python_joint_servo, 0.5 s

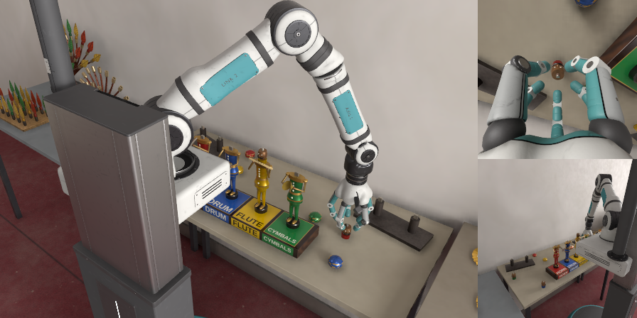R joints 40 48 104 0 28 -106, 454 -331 67, 0 0 -100, 41 91 0, 50, tips 0 -33 147, 32 -10 147, 19 27 147, -19 27 147, -32 -10 147. Torso joints 743. Base. Camera -527 -656 905, 67 51 -53, 60 -80 0
arm.servo_j([0.701, 0.839, 1.812, 0.006, 0.490, -1.850])
arm.gripper.move(0.050)
arm.move_thumb(0.000, -0.033, 0.147)
arm.move_index(0.032, -0.010, 0.147)
arm.move_middle(0.019, 0.027, 0.147)
arm.move_ring(-0.019, 0.027, 0.147)
arm.move_little(-0.032, -0.010, 0.147)
torso.move(0.743)
base.move(0.000, 0.000, 0.000)

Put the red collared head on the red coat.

arm.servo_j([0.698, 0.871, 1.799, 0.004, 0.473, -1.869])
arm.gripper.move(0.039)
arm.move_thumb(0.000, -0.028, 0.147)
arm.move_index(0.027, -0.009, 0.147)
arm.move_middle(0.016, 0.022, 0.147)
arm.move_ring(-0.016, 0.023, 0.147)
arm.move_little(-0.027, -0.008, 0.147)
